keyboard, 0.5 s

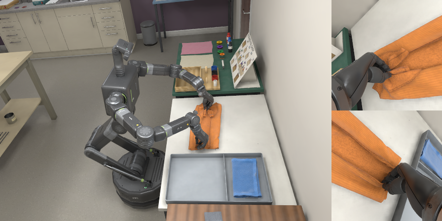R 43 1280 1266, -38 92 6, 91 38 -16, 0, tips 14 40 124, 22 50 126, 4 50 125, -13 47 122, -27 49 109. L 129 1271 1614, -27 96 0, -96 -27 0, 0, tips 15 -41 125, 21 -53 126, 4 -49 126, -12 -47 121, -28 -49 109. Base. Camera 1305, -8 61 79, 99 13 0

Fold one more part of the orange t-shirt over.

R> d4 r4 s1 z31 thumb -4 -49 18 index 2 41 10 middle -1 28 5 ring 0 21 1 little -1 18 0 L> d3 r5 s1 z33 thumb -5 53 18 index 2 -37 8 middle -1 -30 5 ring 0 -21 0 little 0 -20 0
